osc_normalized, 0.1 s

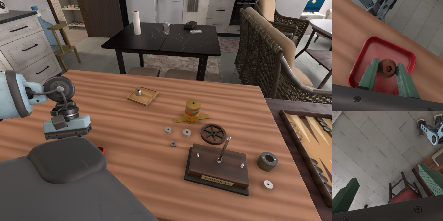R 14 -527 1052, 0 0 -100, 0 100 0, 110. L 215 438 866, -31 -37 -87, -76 65 0, 32. Base. Head 40 42. Camera 185 53 1298, 57 47 -67, 64 -77 0

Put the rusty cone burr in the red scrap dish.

[0.000, 0.000, 0.000, 0.000, 0.000, 0.000, -1.00, -0.002, 0.000, -0.034, 0.000, 0.000, 0.000, 1.00, 0.000, 0.000, 0.000, 0.000, 0.000]
